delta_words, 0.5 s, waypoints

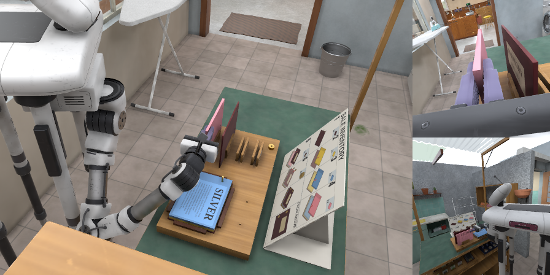R 51 749 917, 31 -1 95, 95 0 -31, 8. Camera 916, 4 65 76, 100 -6 0

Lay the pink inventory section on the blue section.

R left 26 up 43 near 78 tipaway 0 close 8
